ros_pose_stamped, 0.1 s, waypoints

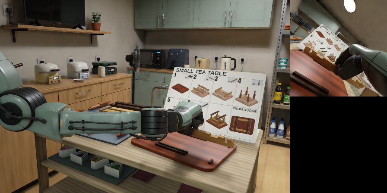R 512 -582 93, 63 -18 -75, 72 -21 66, 3, tips 21 47 148, 31 69 150, 8 69 149, -13 52 67. Base. Camera -270 -729 381, 90 37 -22, 38 -92 2
pose: {position: {x: 0.5122, y: -0.5820, z: 0.0928}, orientation: {x: 0.750, y: 0.560, z: 0.211, w: 0.281}}
gripper: {position: 0.0032}
thumb: {thumb_x: 0.0206, thumb_y: 0.0466, thumb_z: 0.1475}
index: {index_x: 0.0305, index_y: 0.0688, index_z: 0.1498}
middle: {middle_x: 0.0084, middle_y: 0.0689, middle_z: 0.1494}
ring: {ring_x: -0.0135, ring_y: 0.0523, ring_z: 0.0671}
base: {forward: 0.0000, left: 0.0000, turn_left: 0.000}

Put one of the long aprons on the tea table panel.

pose: {position: {x: 0.5087, y: -0.5817, z: 0.0926}, orientation: {x: 0.750, y: 0.560, z: 0.212, w: 0.281}}
gripper: {position: 0.0000}
thumb: {thumb_x: 0.0208, thumb_y: 0.0588, thumb_z: 0.1434}
index: {index_x: 0.0294, index_y: 0.0625, index_z: 0.1477}
middle: {middle_x: 0.0077, middle_y: 0.0638, middle_z: 0.1469}
base: {forward: 0.0012, left: 0.0000, turn_left: 0.000}
